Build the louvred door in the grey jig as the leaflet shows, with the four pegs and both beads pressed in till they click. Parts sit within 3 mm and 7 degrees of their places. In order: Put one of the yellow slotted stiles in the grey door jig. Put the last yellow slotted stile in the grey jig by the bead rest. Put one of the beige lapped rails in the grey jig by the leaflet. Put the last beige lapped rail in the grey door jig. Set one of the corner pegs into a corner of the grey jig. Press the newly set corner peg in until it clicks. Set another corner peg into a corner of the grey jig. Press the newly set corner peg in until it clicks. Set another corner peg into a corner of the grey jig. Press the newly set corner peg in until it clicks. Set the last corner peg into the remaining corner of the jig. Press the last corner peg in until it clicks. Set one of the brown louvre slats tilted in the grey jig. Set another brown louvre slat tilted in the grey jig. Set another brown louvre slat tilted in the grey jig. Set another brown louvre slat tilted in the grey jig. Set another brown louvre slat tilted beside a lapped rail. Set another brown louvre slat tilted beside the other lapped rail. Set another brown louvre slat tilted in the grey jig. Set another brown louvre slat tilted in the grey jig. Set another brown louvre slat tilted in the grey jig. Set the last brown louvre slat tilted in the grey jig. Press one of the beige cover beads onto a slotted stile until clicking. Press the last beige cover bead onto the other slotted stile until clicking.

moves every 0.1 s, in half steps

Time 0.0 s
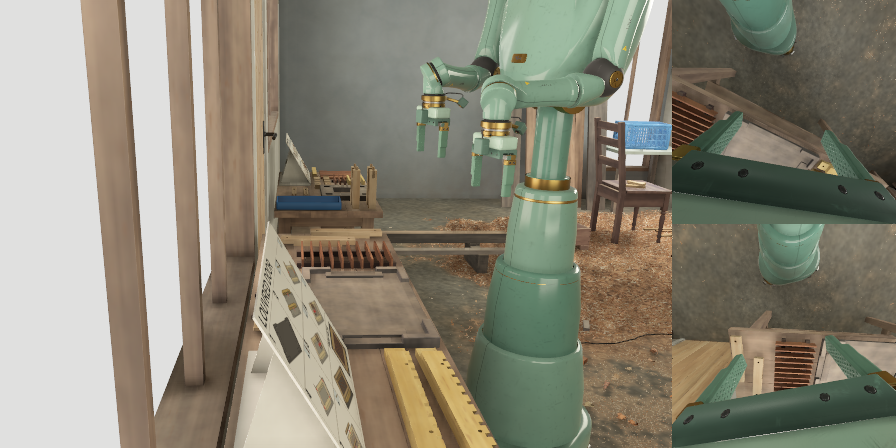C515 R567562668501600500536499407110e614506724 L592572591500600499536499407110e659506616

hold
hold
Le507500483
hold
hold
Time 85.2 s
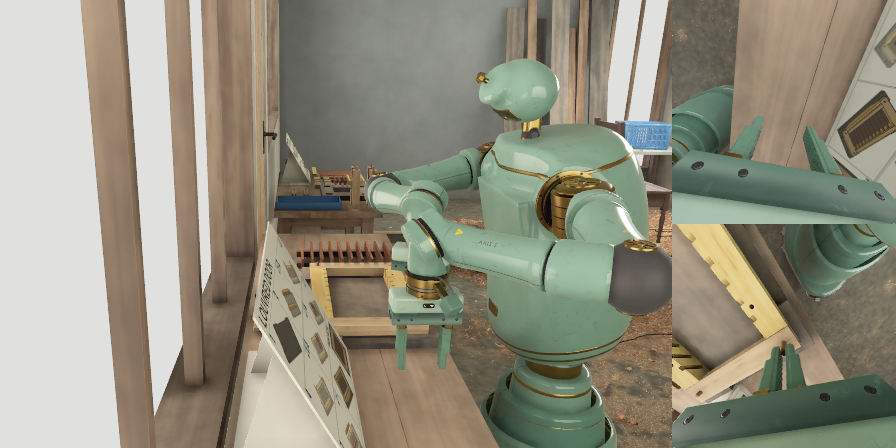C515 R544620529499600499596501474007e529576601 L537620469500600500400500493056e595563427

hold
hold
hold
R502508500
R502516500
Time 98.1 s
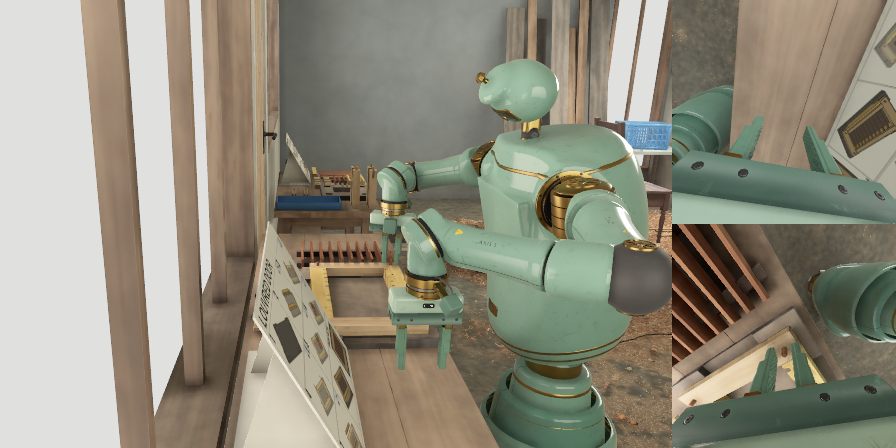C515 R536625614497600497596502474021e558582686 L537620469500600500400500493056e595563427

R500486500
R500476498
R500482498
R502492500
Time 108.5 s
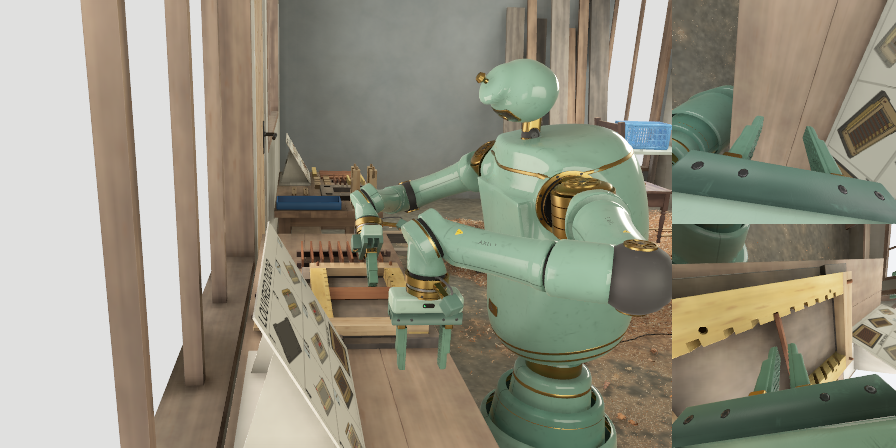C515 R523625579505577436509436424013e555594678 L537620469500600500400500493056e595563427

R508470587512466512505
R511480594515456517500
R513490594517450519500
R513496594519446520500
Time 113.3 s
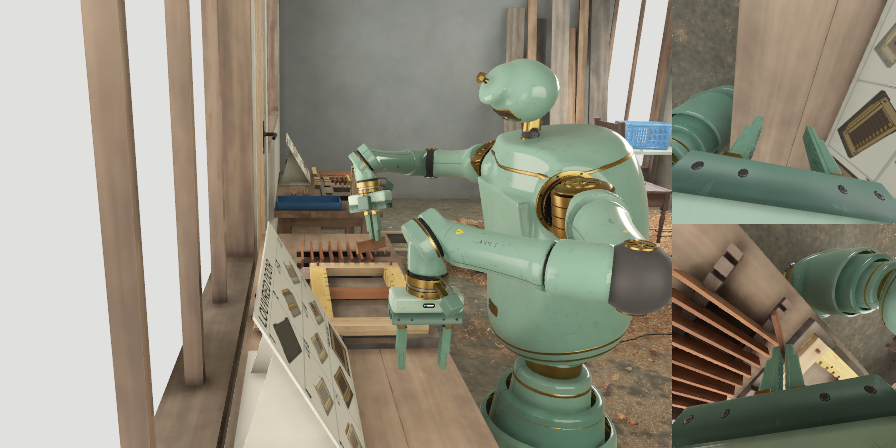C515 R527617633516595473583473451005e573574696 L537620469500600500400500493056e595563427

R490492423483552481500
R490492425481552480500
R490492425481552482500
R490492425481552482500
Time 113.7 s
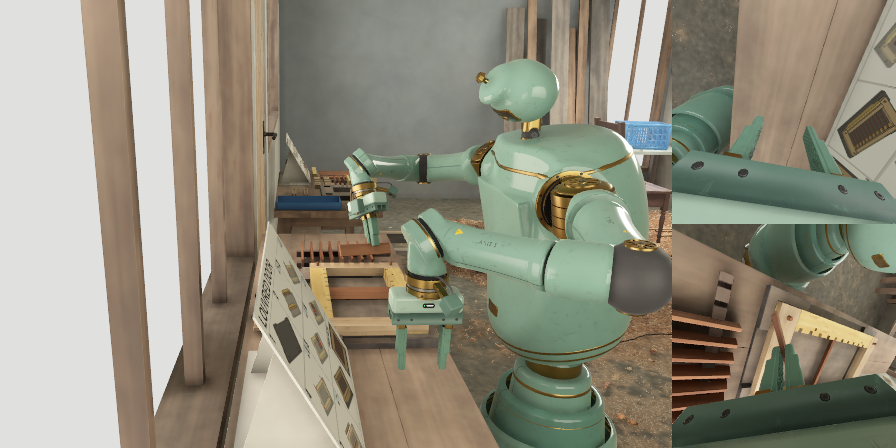C515 R525615616516588455554455429005e567578693 L537620469500600500400500493056e595563427

R488492424481550482500
R488494424481550482500
R488498424483548482500
R493512431486538487500
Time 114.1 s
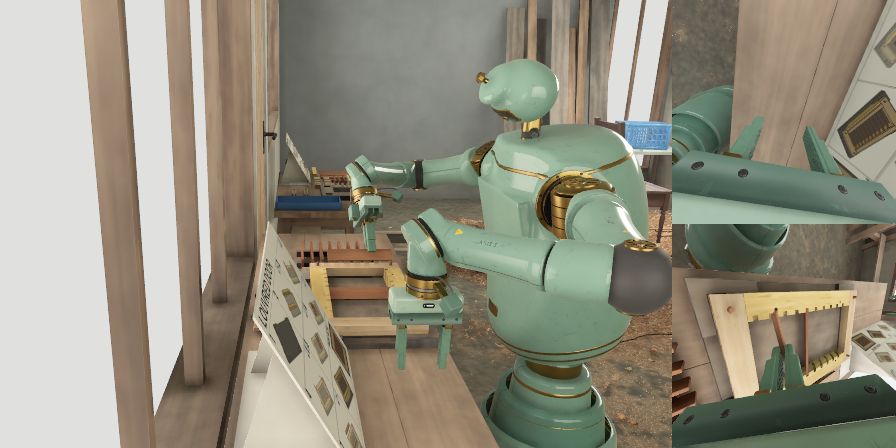C515 R522614600508579440519439423005e563582689 L537620469500600500400500493056e595563427

R497524440491526492500
R498526457494514497500
R501524474
R502516488
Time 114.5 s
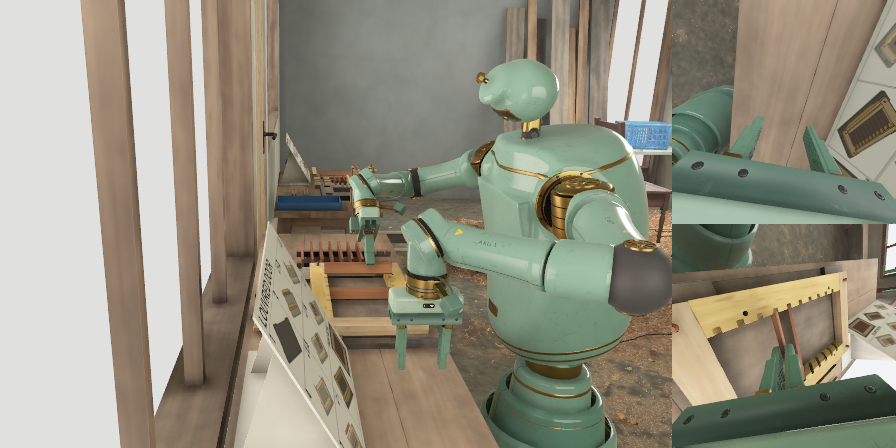C515 R522619590504576435507435424005e560588686 L537620469500600500400500493056e595563427

hold
hold
hold
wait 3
R501506494
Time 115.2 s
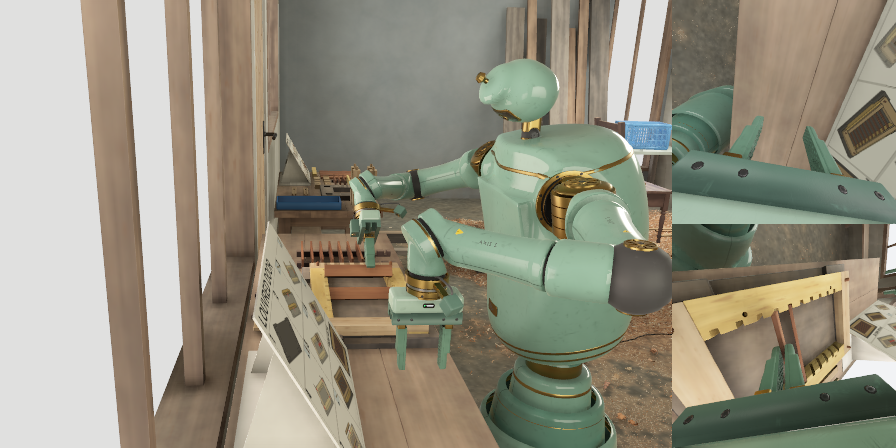C515 R522620590504576435507435424005e560588685 L537620469500600500400500493056e595563427

R502512490500498498500
R502514488
R502514488
R503518484
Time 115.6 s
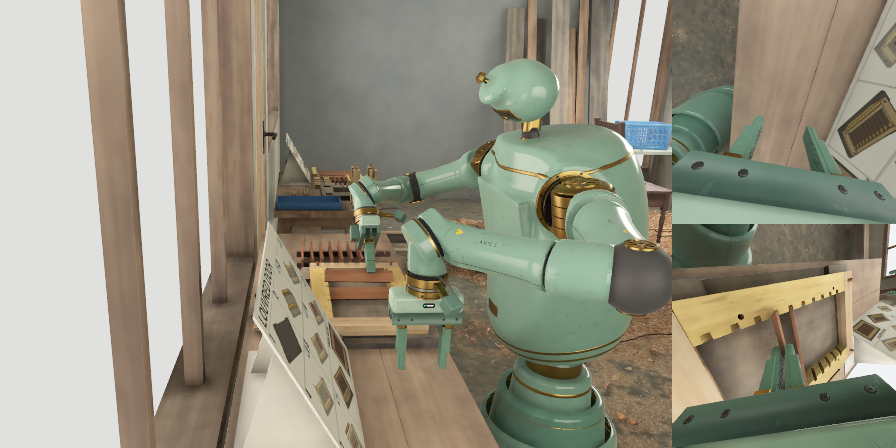C515 R522623587505576436507435424005e559590684 L537619469500600500400500493056e595563427

R502524478
R500528478
R500524480
R498514487
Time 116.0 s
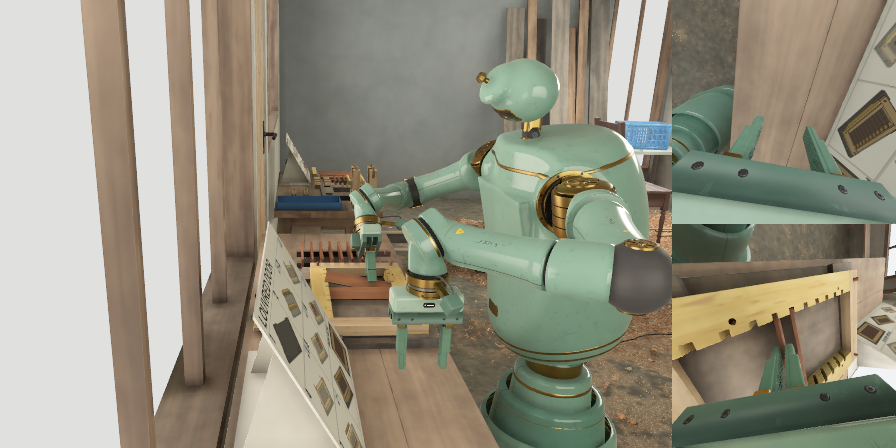C515 R522627583505576435507435424006e558593681 L537619470500600500400500493056e595563427

hold
hold
R498502502
R498490510
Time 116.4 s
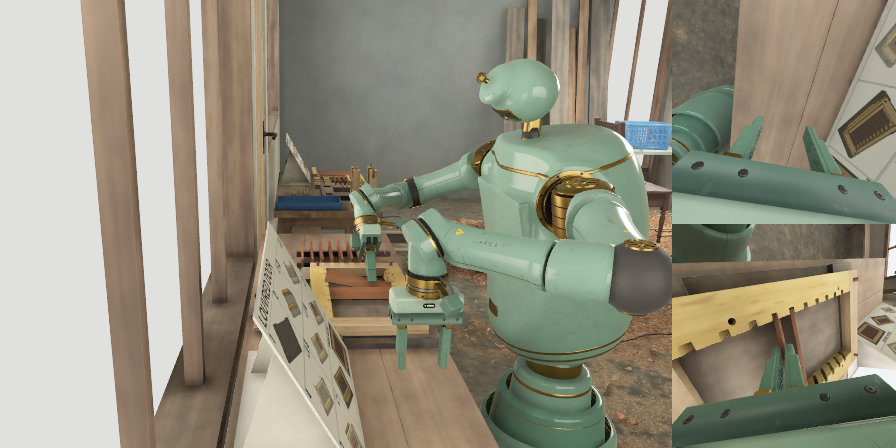C515 R522627583505576435507435424005e558593681 L537620469500600500400500493056e595563427

R496478520
R499468526
R501468527
R500474520500500500500
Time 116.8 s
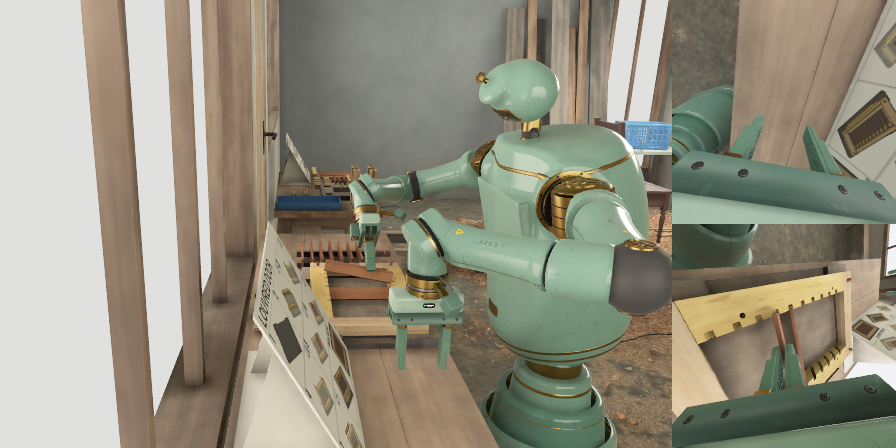C515 R522621589505576436507435424005e559589684 L537619469500600500400500493056e595563427

R500486512
R499494504
R500498500
hold
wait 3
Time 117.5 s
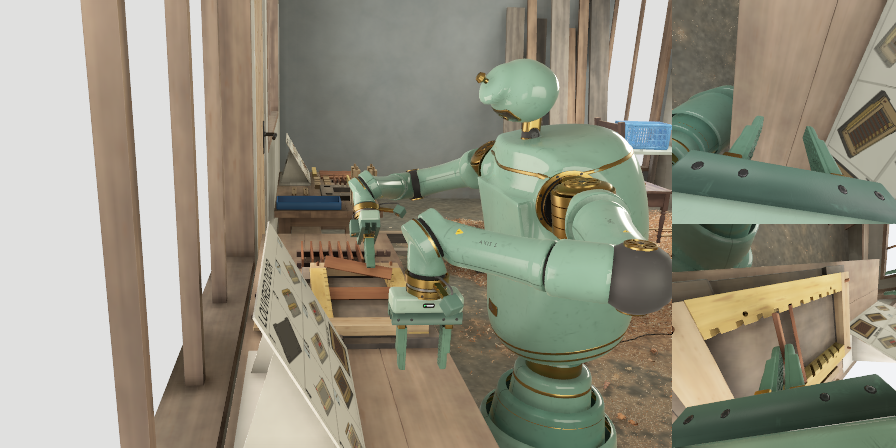C515 R522620590505576436507435424005e560588685 L537620469500600500400500493056e595563427

R502500500500494492500
R502498500501486482500
R500498500502482478500
R500498500502482480500
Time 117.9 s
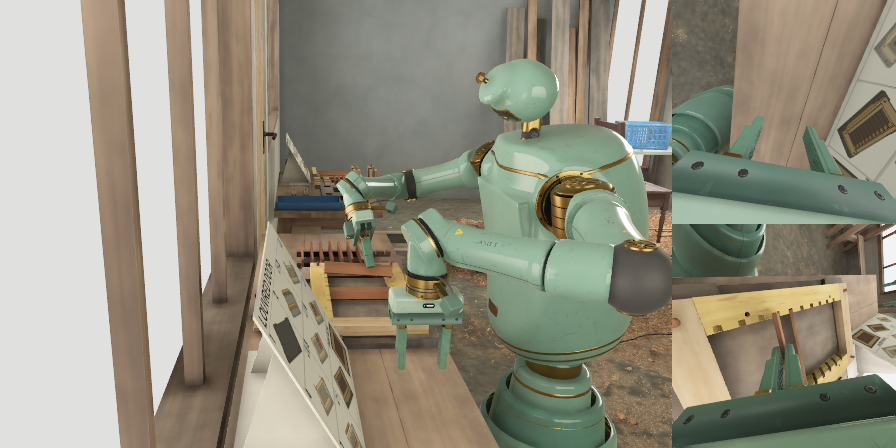C515 R522620589521575437507435424005e556588682 L537620469500600500400500493056e595563427

R503504496502490488500
R502510492
R502512490
R502512490
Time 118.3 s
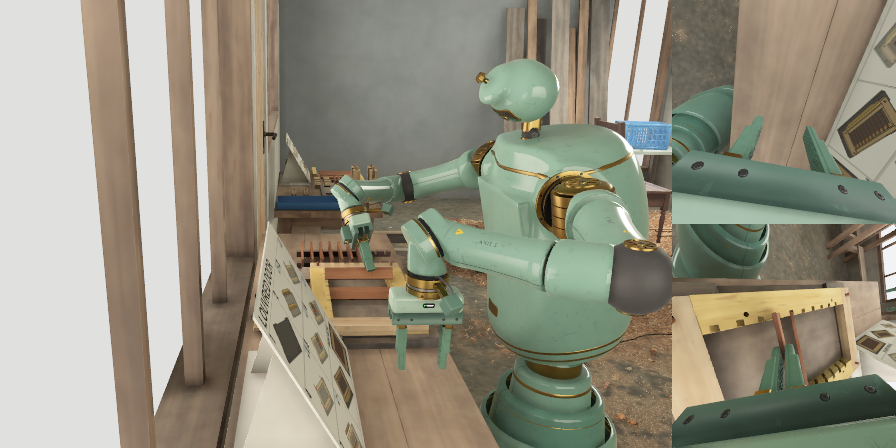C515 R522622588525575439507436424005e553589679 L537620469500600500400500493056e595563427

R502512490
R502514488
R503518484
R502522480
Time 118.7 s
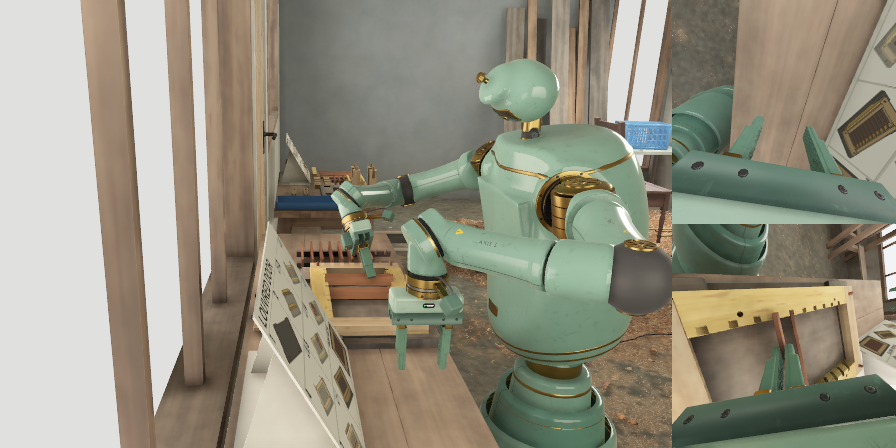C515 R522626585525575439507436424005e553591677 L537620469500600500400500493056e595563427

R502522480
R503518484
R502510492
R500504498
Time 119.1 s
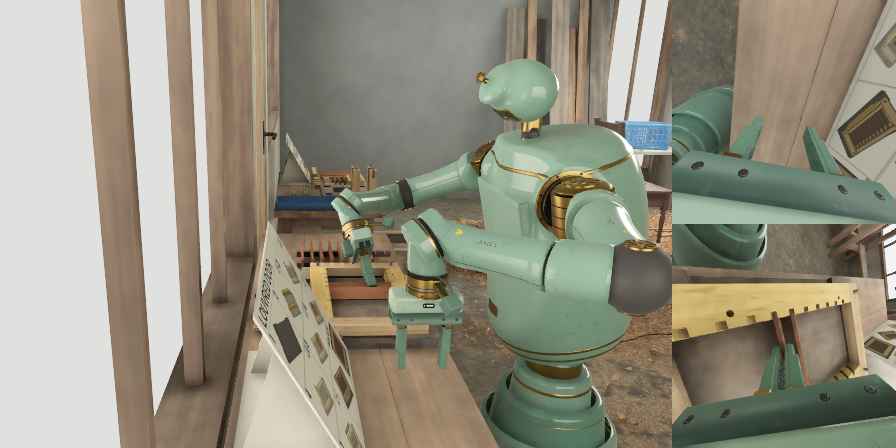C515 R523629582525575439507435424005e552594675 L537620469500600500400500493056e595563427

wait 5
R500500502
hold
hold
R502500502500500500514
R502500502500500500508
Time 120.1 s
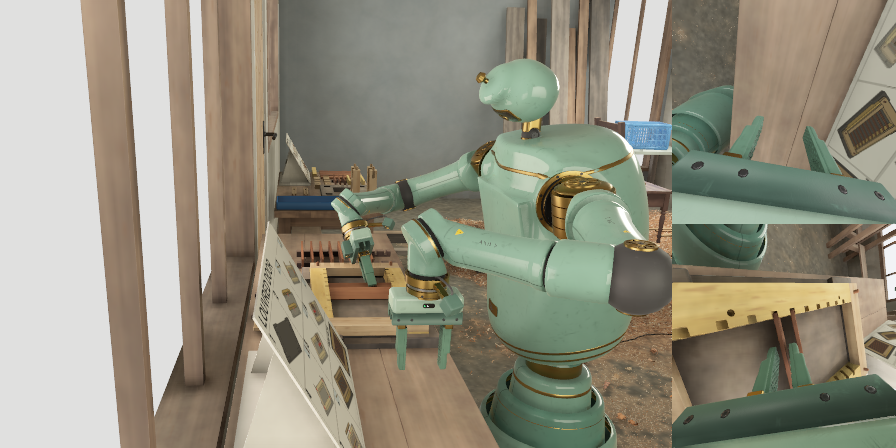C515 R523629582525575438507435424019e552594675 L537620469500600500400500493056e595563427

hold
R500498500
R499492504
R499480514
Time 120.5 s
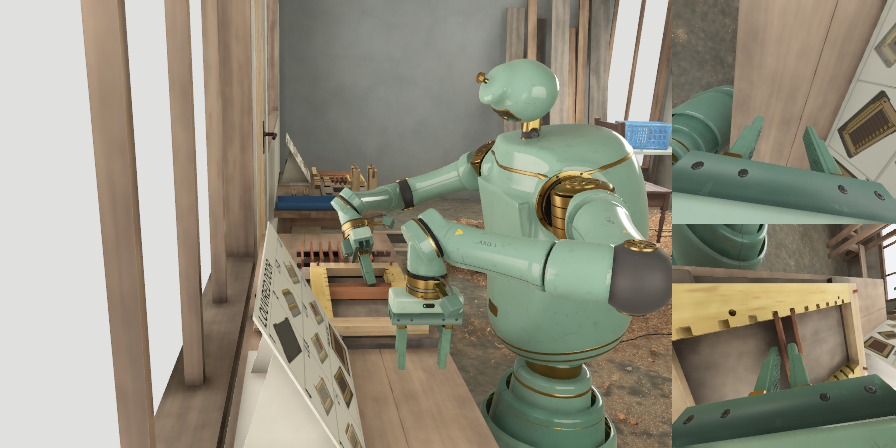C515 R522628583525575439507435424013e552593675 L537620469500600500400500493056e595563427

R501470537501492504500
R502464562504480509500
R503468580507468516505
R503480588510458520500
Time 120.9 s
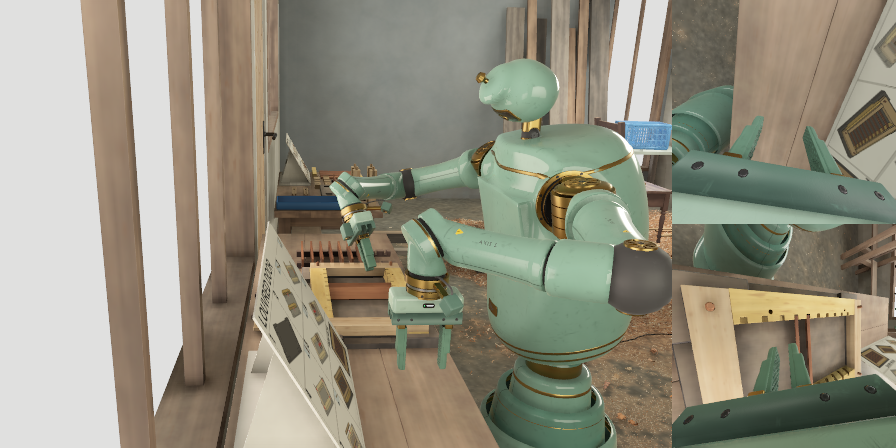C515 R523622597528579446525440424018e554587681 L537620469500600500400500493056e595563427

R505490589512452523500
R504496586512450525500
R504498586512448525500
R503498588514448525500
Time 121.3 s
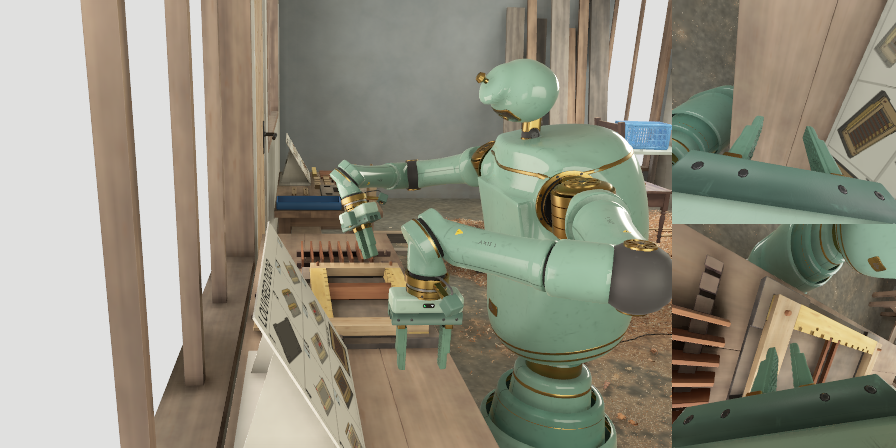C515 R523621615528589464561454436018e559581687 L537620469500600500400500493056e595563427

R503496588514448525500
R502496586514448525500
R502496586512448525500
R502498586512450525500
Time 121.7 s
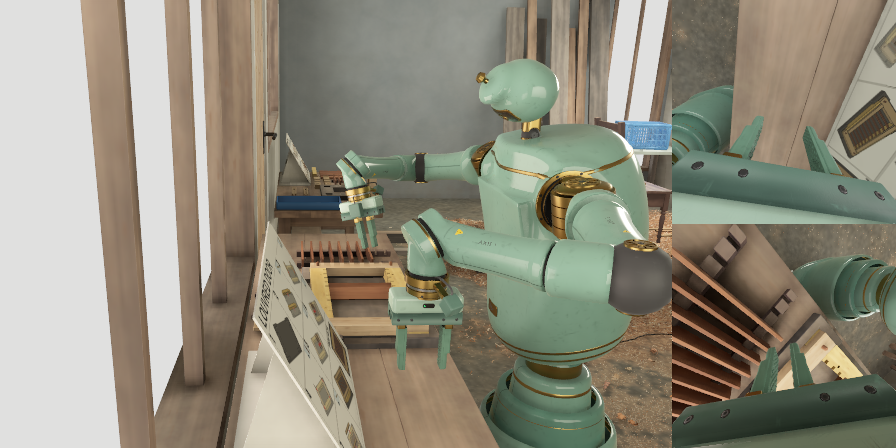C515 R524620634521596481588473461018e565576692 L537620469500600500400500493056e595563427

R500498586513450527500
R498496583513450527500
R498500583514450525500
R499508579512452523500
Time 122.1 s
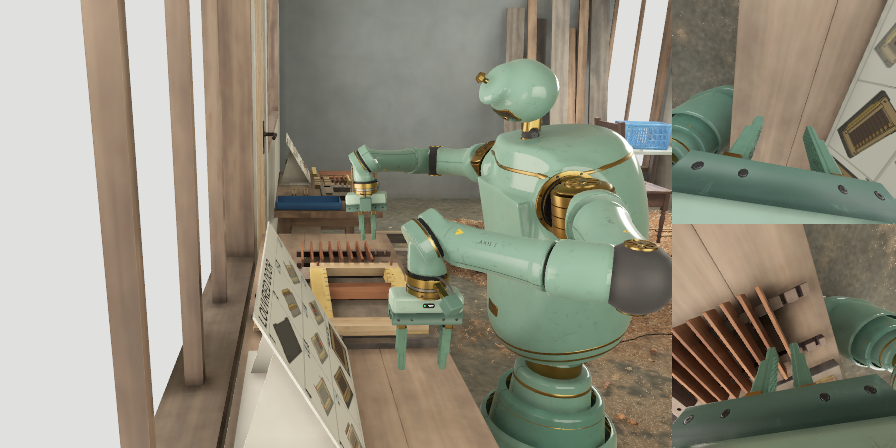C515 R523620652506600496600494494018e577572698 L537620469500600500400500493056e595563427

R498516563509462518500
R499524536506478511500
R499524514503490505500
hold
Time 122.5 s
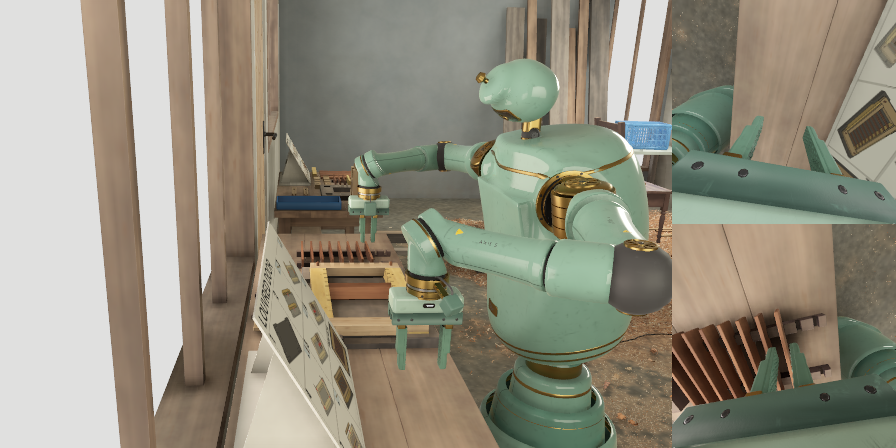C515 R523625659499600500600501509018e584568701 L537620469500600500400500493056e595563427

hold
hold
hold
hold
R502510500500502502500
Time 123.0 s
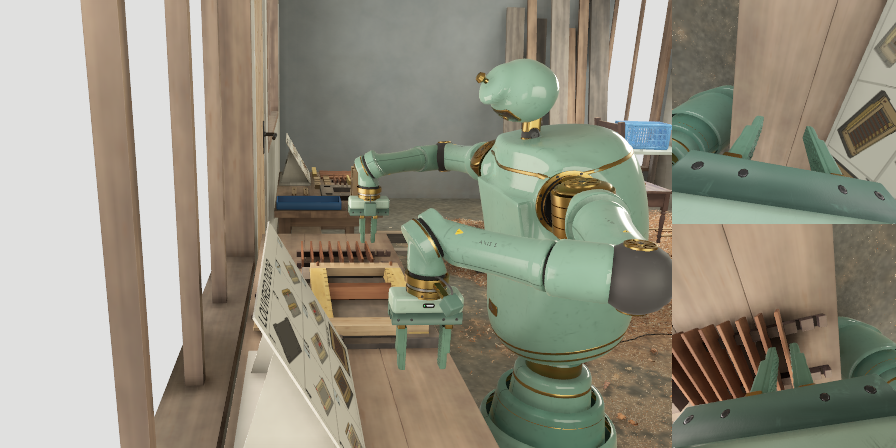C515 R523625659499600500600501508018e584569701 L537620469500600500400500493056e595563427

R502520500
R502524500
R500522500
hold
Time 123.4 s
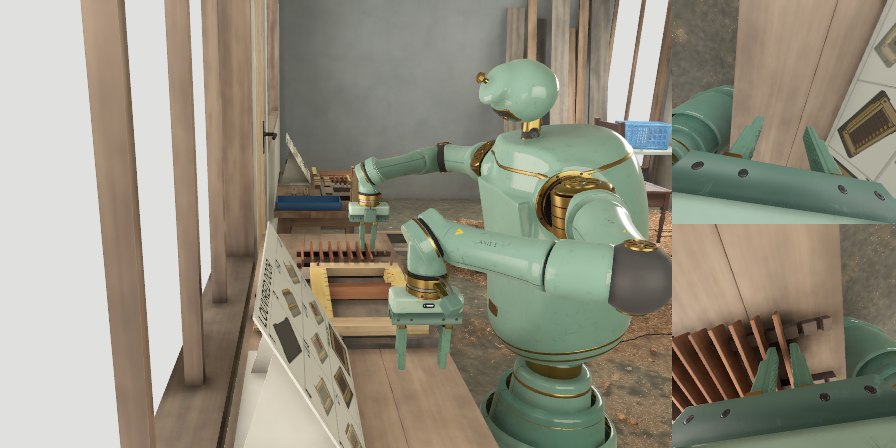C515 R523630659498600500600502508018e584569701 L537620469500600500400500493056e595563427

hold
R502500500
hold
R500500500500500500482
hold
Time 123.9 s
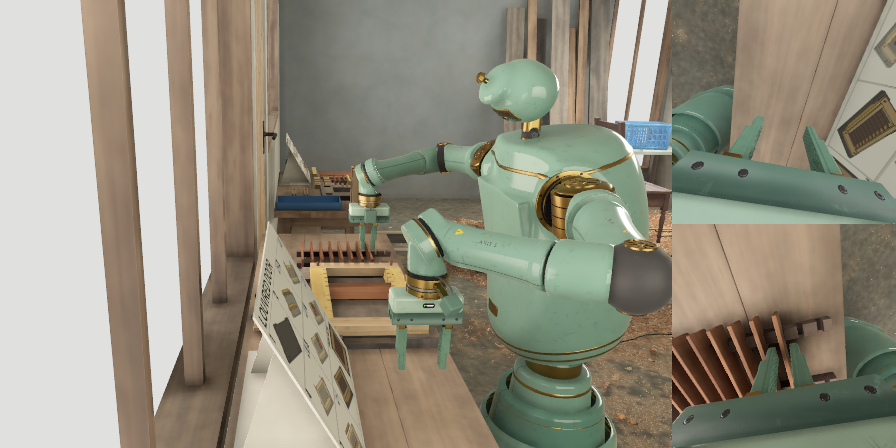C515 R523630659498600500600502508007e584570701 L537620469500600500400500493056e595563427

hold
hold
hold
hold
R502484500
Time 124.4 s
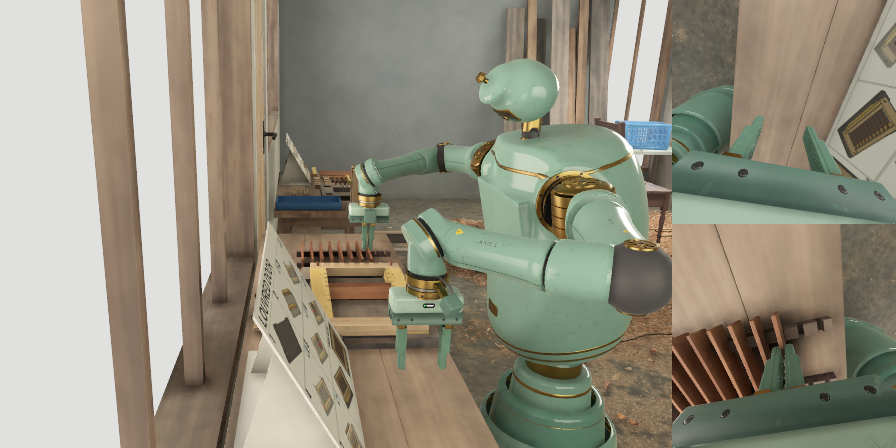C515 R523630659498600500600502508005e584570701 L537620469500600500400500493056e595563427

R501466496498502500500
R501454484495512495500
R502450470492524490500
R503460454489536486500
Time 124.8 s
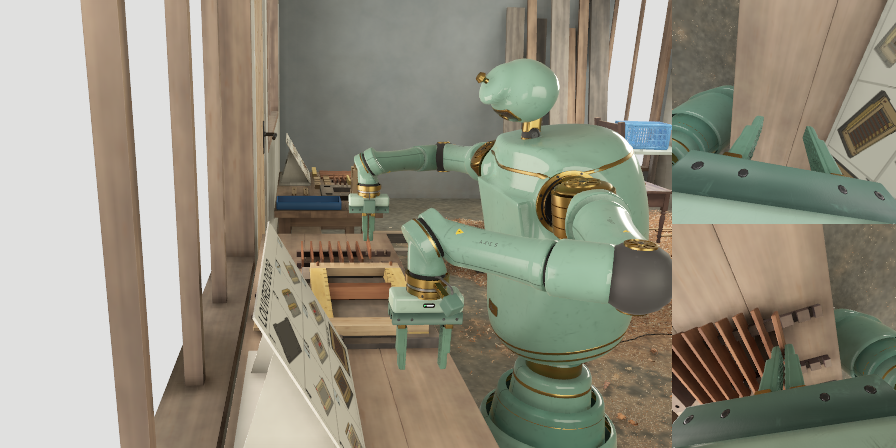C515 R523622655501600496600499499005e582569700 L537620469500600500400500493056e595563427

R503476443485544483500
R501486439483546481500
R500490437483548481500
R501492433483550481500
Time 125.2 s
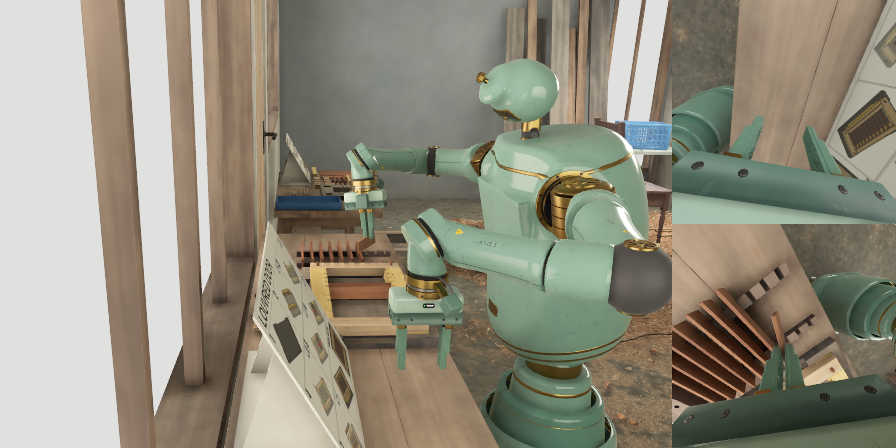C515 R523618643511598483593483467005e575573697 L537620469500600500400500493056e595563427

R501492433481550480500
R501492433481550480500
R498494435483550481500
R498492435483550481500
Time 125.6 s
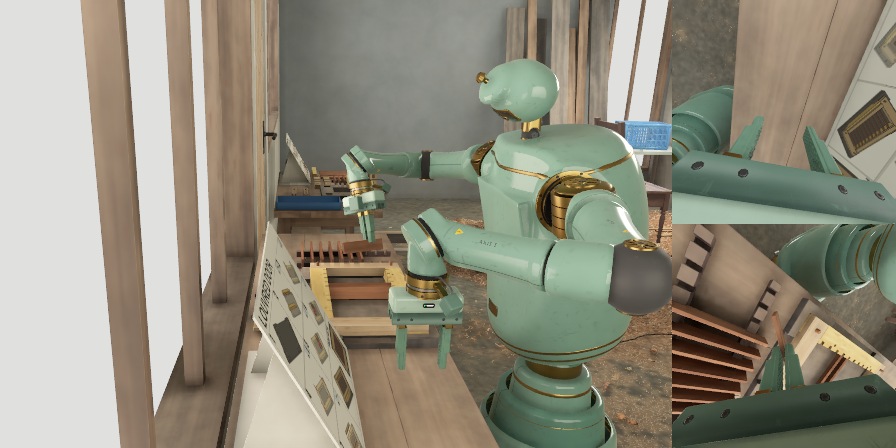C515 R523616628516592465571465439005e570575695 L537620469500600500400500493056e595563427

R498492435481552480500
R499492433481550480500
R496494434481550482500
R494496434483550482500
